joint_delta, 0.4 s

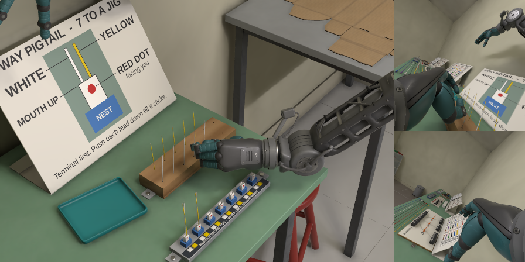R joints 8 7 -26 129 -8 -75 19, 517 -79 405, 40 8 -91, 90 16 41, 96, tips 15 -12 123, 21 106 124, 4 106 125, -13 107 122. L joints -31 23 -31 85 1 43 58, 240 58 92, 32 -89 -32, -89 -17 -41, 6, tips 18 -32 106, 18 -62 108, 6 -44 74, -10 -40 66. Torso joints 544. Base. Camera 830 818 941, -47 -61 -64, -79 62 -1

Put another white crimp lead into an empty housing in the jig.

R500500500499499501500500t500500500 L461398495403578641593501t500500500i499500500m500500500r500500500
